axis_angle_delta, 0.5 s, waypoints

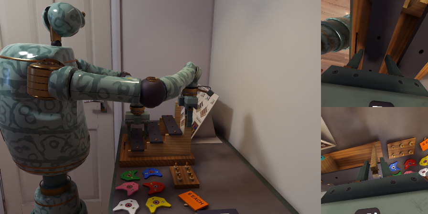R 558 -102 189, 0 0 -100, -14 -99 0, 32. L 366 51 81, 0 1 -100, 99 -14 0, 63. Base. Camera 201 -1038 504, 24 94 -24, 97 -24 2

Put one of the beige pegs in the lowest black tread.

right position: -0.1 0.0 3.9; gripper: 2.1
left position: 0.0 0.0 4.1
base: 0.0 0.0 0.0
